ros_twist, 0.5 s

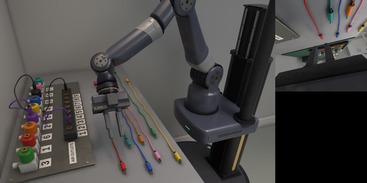R 528 248 78, 0 72 -70, -100 -3 -3, 21. Base. Camera 625 751 498, -27 -84 -48, -95 31 0

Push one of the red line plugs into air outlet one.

twist: {linear: {x: -0.005, y: 0.038, z: -0.051}, angular: {x: 0.12, y: 0.05, z: -0.05}}
gripper: {position: 0.021}
cmd_vel: {linear: {x: 0.000, y: 0.000}, angular: {z: 0.000}}
